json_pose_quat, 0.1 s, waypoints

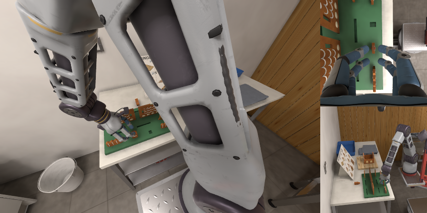R 616 190 83, 0 -42 -91, -100 0 0, 20, tips 18 -18 147, 18 18 147, -18 18 147, -18 -18 147. Base. Camera 290 159 531, 67 -27 -69, -38 -93 0
{"arm": {"position": [0.616, 0.190, 0.083], "rotation": [0.154, 0.691, -0.689, 0.153], "gripper": 0.020, "thumb": [0.018, -0.018, 0.147], "index": [0.018, 0.018, 0.147], "middle": [-0.018, 0.018, 0.147], "ring": [-0.018, -0.018, 0.147]}, "base": [0.000, 0.000, 0.000]}

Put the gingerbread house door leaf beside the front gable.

{"arm": {"position": [0.616, 0.190, 0.063], "rotation": [0.154, 0.690, -0.691, 0.147], "middle": [-0.018, 0.019, 0.147], "ring": [-0.018, -0.017, 0.147]}}
